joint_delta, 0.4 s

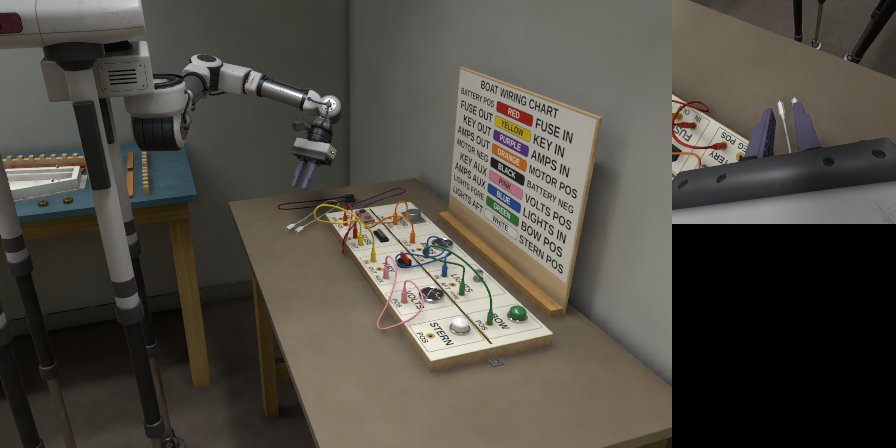R joints -72 99 103 107 -132 -90 -67, 580 76 121, -50 -40 -77, -62 78 0, 23. Torso joints 654. Base. Camera 234 -1336 700, 27 86 -43, 95 -30 -1

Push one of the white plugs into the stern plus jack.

R521438557483533544498500 B500500500
